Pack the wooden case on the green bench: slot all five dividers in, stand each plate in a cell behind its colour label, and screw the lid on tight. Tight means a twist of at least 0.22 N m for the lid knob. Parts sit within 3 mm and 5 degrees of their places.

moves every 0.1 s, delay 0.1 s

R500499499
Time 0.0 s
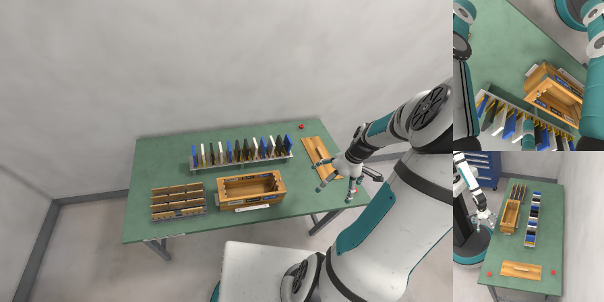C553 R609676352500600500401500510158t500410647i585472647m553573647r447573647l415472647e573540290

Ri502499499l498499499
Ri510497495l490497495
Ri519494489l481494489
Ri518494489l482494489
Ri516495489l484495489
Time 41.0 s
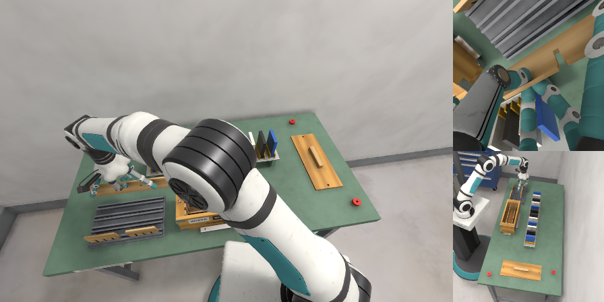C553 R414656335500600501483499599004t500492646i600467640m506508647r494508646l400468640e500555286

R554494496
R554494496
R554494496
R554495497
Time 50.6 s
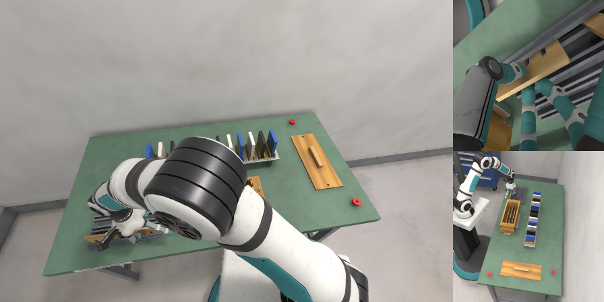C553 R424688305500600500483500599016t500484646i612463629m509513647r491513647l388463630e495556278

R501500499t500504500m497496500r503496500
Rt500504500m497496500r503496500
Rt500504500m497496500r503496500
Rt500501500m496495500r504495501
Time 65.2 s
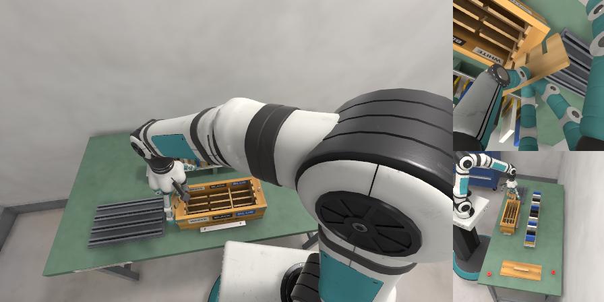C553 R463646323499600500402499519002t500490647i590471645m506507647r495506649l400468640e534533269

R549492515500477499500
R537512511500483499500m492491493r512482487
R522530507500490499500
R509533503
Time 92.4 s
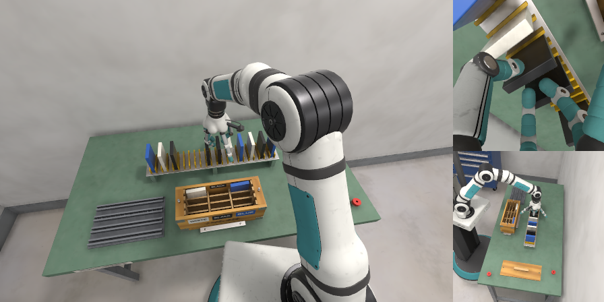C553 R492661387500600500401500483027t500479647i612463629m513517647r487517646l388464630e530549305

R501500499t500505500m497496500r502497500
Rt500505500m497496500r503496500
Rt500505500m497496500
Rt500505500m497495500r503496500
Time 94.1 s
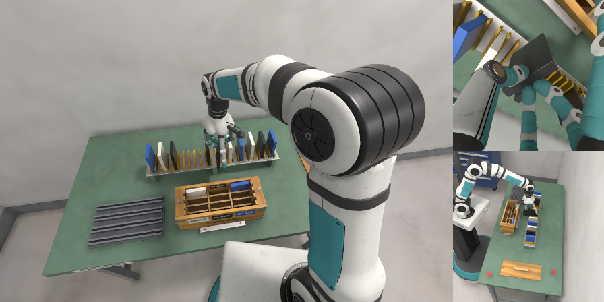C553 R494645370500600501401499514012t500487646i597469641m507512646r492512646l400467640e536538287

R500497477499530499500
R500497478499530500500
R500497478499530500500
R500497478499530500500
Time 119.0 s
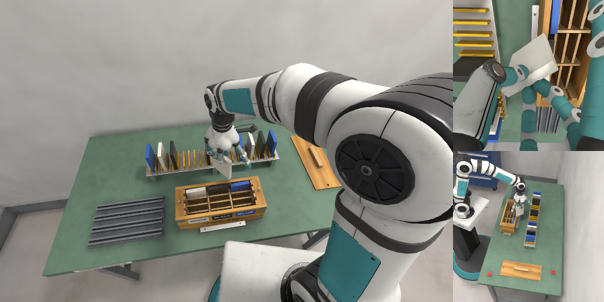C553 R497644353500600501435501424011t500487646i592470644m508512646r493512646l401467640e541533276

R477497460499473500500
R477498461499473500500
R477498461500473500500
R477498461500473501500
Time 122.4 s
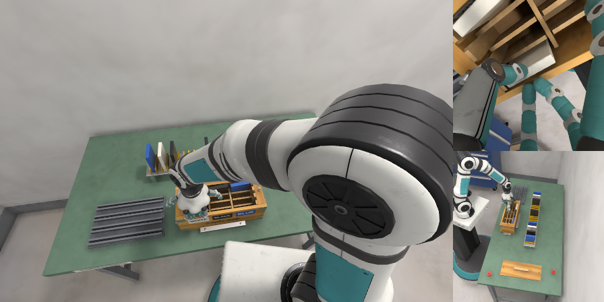C553 R476671317498600500521501402014t500485647i588471645m508513646r492512647l400468640e531535273

Ri518495490m503503500r497504500l491497493
Ri515496491
Ri512496491m501501501l495498496
Ri509497493l496499496
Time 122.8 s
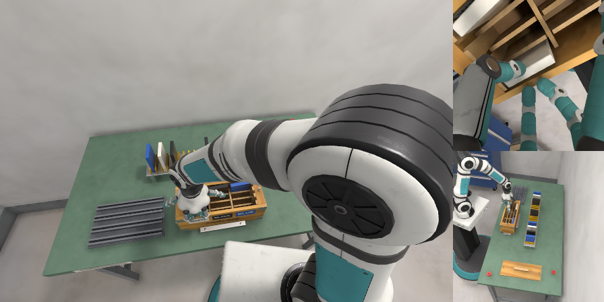C553 R476671317498600500521501402023t500481646i603467637m511516646r489516646l394465635e531535273

Ri507497494l496499496
hold
Ri501500499l493498494
Ri503499497
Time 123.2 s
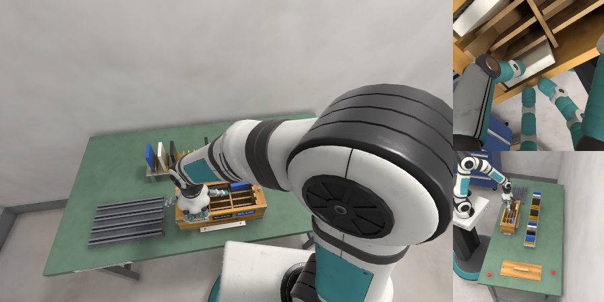C553 R476671317498600500521501402024t500480647i612464630m511516647r488516647l393465634e531535273

R501498500
R501490500l497499497
R501481501
R505470507500505500500i502500498
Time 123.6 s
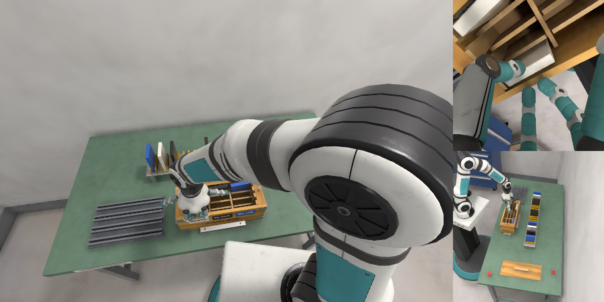C553 R476670317498600500521501402024t500480647i612463630m511516647r488516647l388464630e532534272

R510464516500511500500t500498500m501501500r499501500
R517472528500518500500m502502500
R522485537499523499500t500498500
R524494542499526499500m501501500r499501500
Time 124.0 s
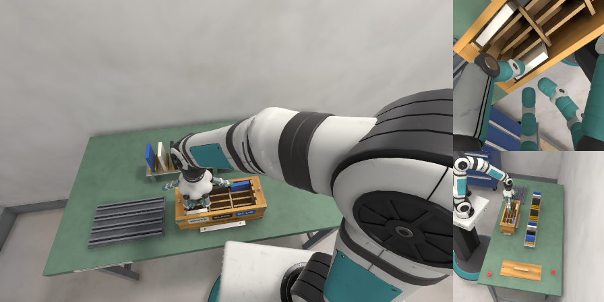C553 R480657325498600501505501400026t500479647i611464631m512517647r488517647l388464630e539532268

R524497542500527499500i503499497
R525498542500527499500
R525498542500527500500
R525498542500527500500i502499498
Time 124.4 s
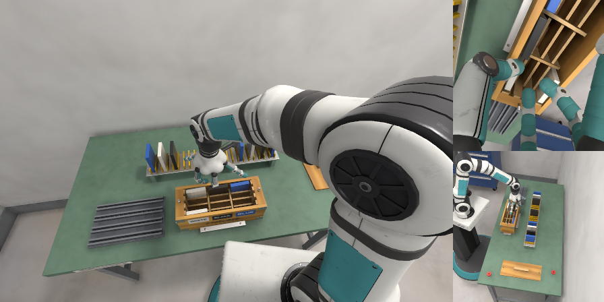C553 R490655343499600500466499406028t500478647i611464631m513518647r487518647l388464630e538534275

R525498542500527499500
R524498541501527499500
R524497541501527499500i500500499
R525497541500527499500
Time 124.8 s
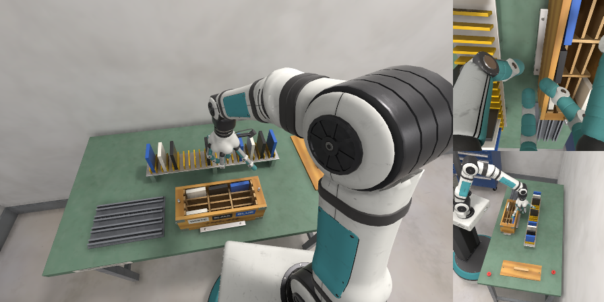C553 R500655362499600500431499428028t500478647i613463629m513518647r487518647l388464630e538537285

R525498541500527500500
R524498541501527500500i503499497
R523497539501525499500i504499496
R518498530500520499500i504499496
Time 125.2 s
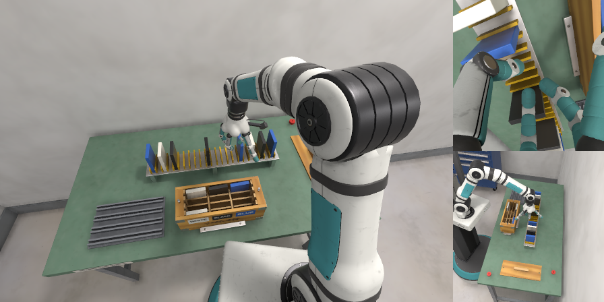C553 R510654381499600500407499462028t500478647i609465632m513518647r487518647l388464630e539542296

R512498519501513500500i504499496
R507498508501506500500
R502498502501502500500
hold
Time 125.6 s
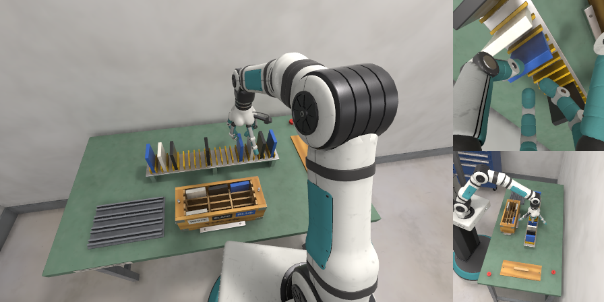C553 R516654390500600500402500483028t500478647i610465632m513518647r487518647l388464630e540545302

hold
R501507498
R500513498
R500515499
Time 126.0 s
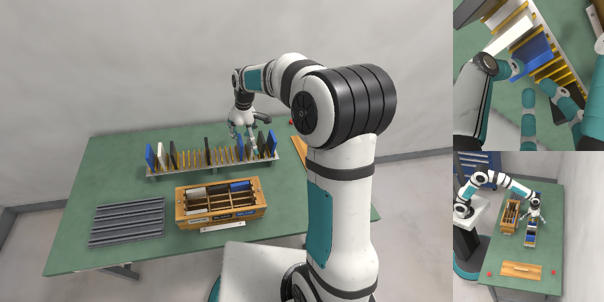C553 R516655391500600500401500484028t500478647i611464631m513518647r487518647l388464630e540546303

R500513499t500502500i502499498m499498500r501499500l499500499
R501509498t500505500m497496500r503496500
R501504499m497496500
Rt500505500m497496500r503496500l498499498
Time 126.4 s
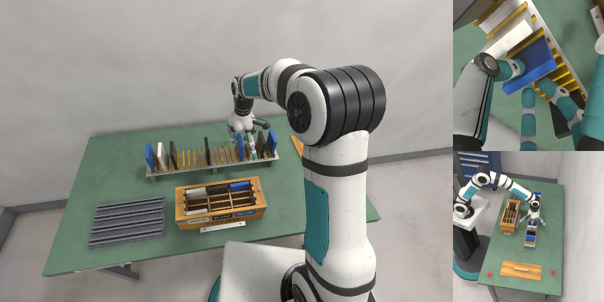C553 R515661391500600500401500483027t500479647i611464631m513517647r487518647l389464631e539547305

R501499499t500505500m496495500r503496500
Rt500505500r503496500
Rt500503500r503495500
Rt500503498m498496498r502497498
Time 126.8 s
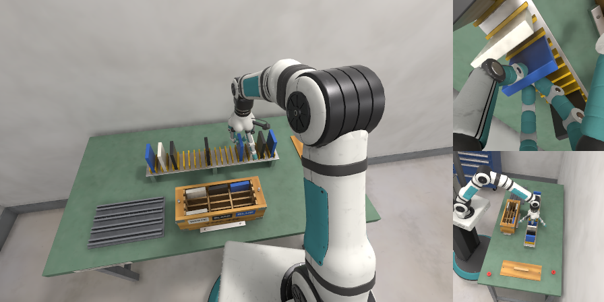C553 R515661391500600500401500483015t500485647i611464631m509513648r491513647l388464630e539547305

Rt500509494i499500500m495492494r505493495l502501502
Rt500515491i496501503m492488492r507490492l505502504
Rt500516490i494502505m492488491r507489492l508502507
R501497499i495502504m493488492l508502506
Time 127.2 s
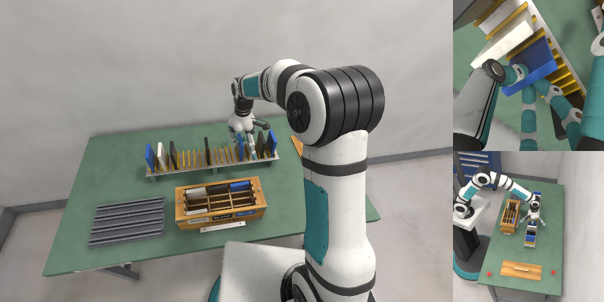C553 R515661391500600500401500483011t500486646i606465635m508511647r493511646l391465633e539547305

R501490499t500515491i497501503l505502504
R501481496500499500500i498501501l504501503
R503473485500494500500i499500500l505502503
R505469472500488500500i498501501l504501502
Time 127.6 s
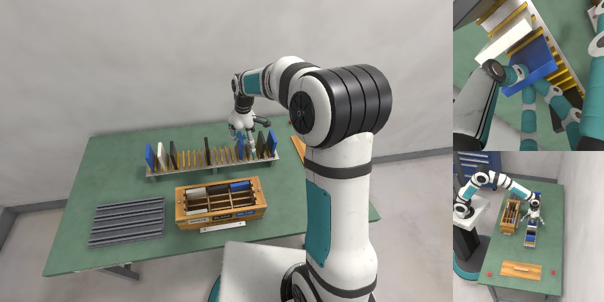C553 R516656389500600500402500482011t500486646i600468640m507511646r493511646l398467639e539546303

R507471461500482500500i495502503r505490493l502501501
R507476455500478500500i494502504l504501502
R505483455499475500500m494488493l506502503
R503488457499473500500
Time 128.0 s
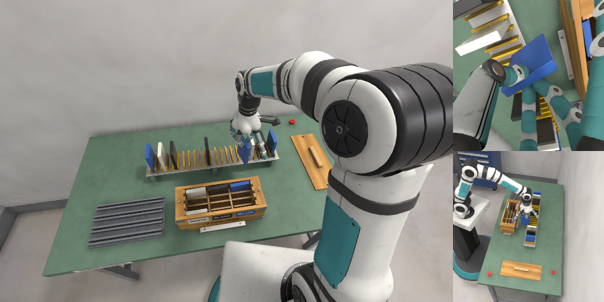C553 R518645373500600501411500454011t500486646i595469643m507511646r493511646l403469641e543537287

R502492460500473500500r505489494l505502502
R501493462500473500500l504501502
R500493463499472500500
R500494464499472500500
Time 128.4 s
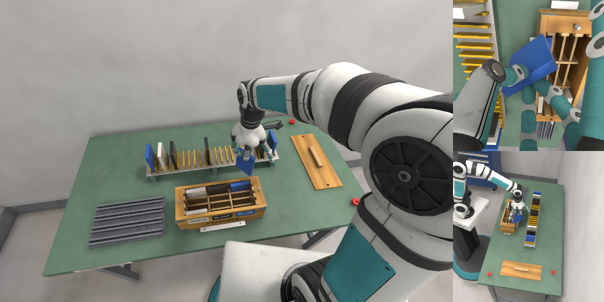C553 R519642356500600501437500422011t500486646i594470644m507511647r492511646l410471644e547532272

R500494464500473500500
R501494463500473500500
R501494463500472500500
R500495464500472500500
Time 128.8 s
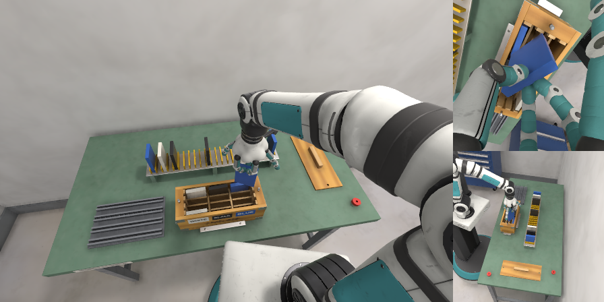C553 R519640342500600501470501405011t500486646i594470644m507511647r492511646l411471645e551530257

R500500465500473500500m495487493
R501506467499475500500
R501512478499484500500
R501516491500493500500
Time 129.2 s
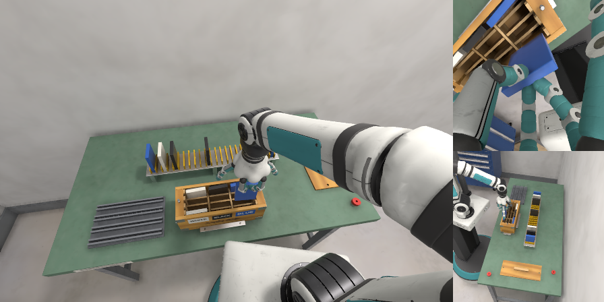C553 R519642326500600501513501401011t500486646i594470644m508511647r492511646l411471645e557531245

R501511498
hold
hold
hold
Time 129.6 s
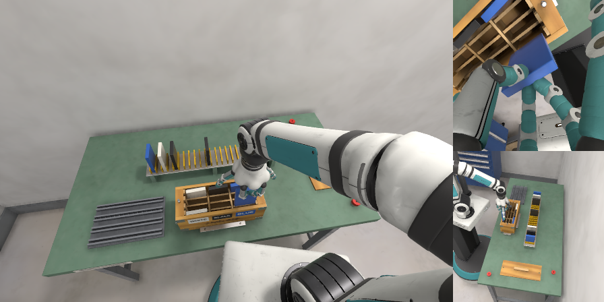C553 R519646325500600501517501401011t500486646i594470644m508511647r492511646l411471645e557531245

Rm495487492r504489494
R501499500
R501500501
hold
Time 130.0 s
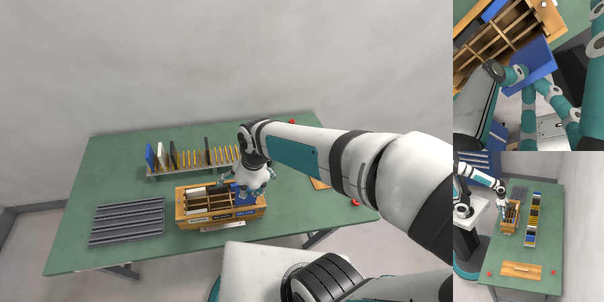C553 R519646325500600501516501401011t500486646i594470644m508511647r492511646l411471645e557531245

hold
hold
R501501499
R502504499501501500500
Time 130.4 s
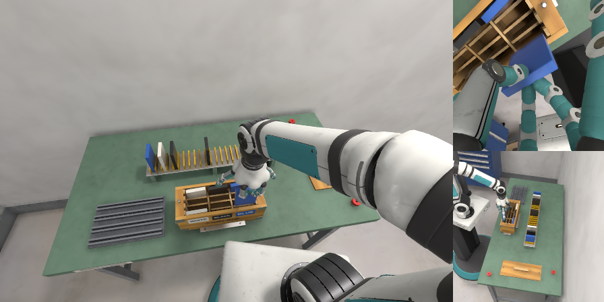C553 R519646325500600501516501401011t500486646i594470644m508511647r492511646l411471645e557531246

R502511499
R501519499
R500531500m496487493r503488494
R501540500500499500500
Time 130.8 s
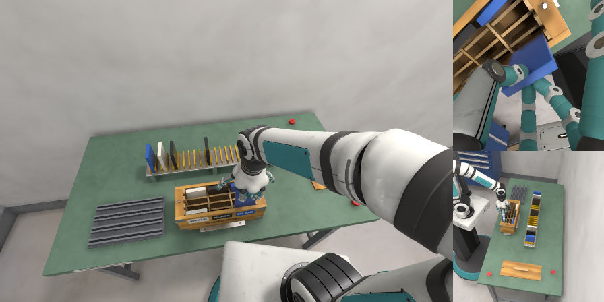C553 R519653325500600502516502401011t500486646i594470644m507511647r492511646l411471645e555530249

R501540499500497500500
R501534498501496500500
R501522499501497500500
R501511499
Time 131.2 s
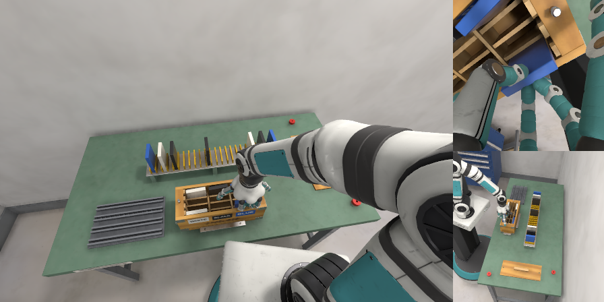C553 R519668325500600502519501402011t500486646i594470644m508511647r492511646l411471645e549530262

R501504499
hold
Rm497486493
hold
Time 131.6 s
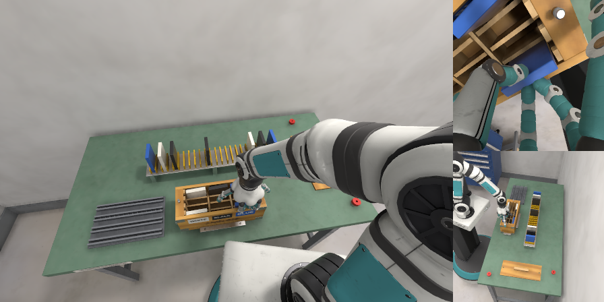C553 R519672324500600502520502402011t500486646i594470644m508511647r492511646l411471645e548531265

R501499500500499500500t500512493m497490494r502491495
Rt500504498m499497498r501497499
Rt500499500m500501500r500501500
Rr499501500
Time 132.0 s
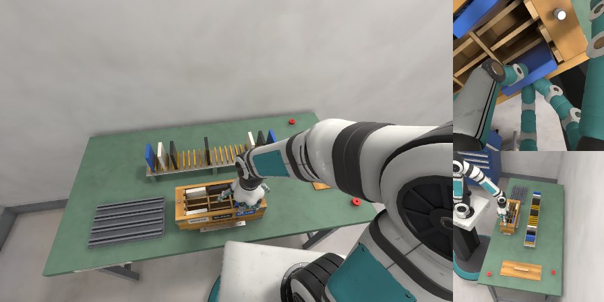C553 R519672325501600502521502402012t500485647i594470644m508511647r492511646l411471645e548531265

Rm501501500
Rt500500499r499501500
Rt500496500i509497494m504504500r497504500l489496494
Ri511496493m503504500l485495491
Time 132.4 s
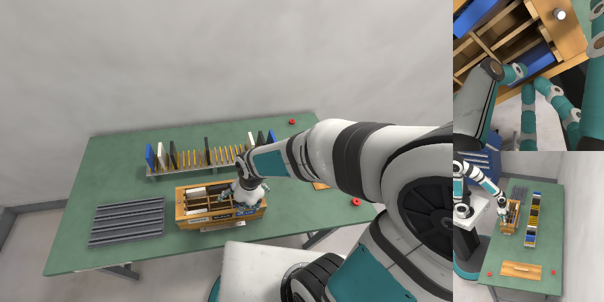C553 R519671325501600502521502402015t500484646i594470644m509512647r491512646l410471645e548531265

Ri511496492l485495490
Ri509497493l487496491
Rt500499500i507498494l490497492
Ri508498493l493498494
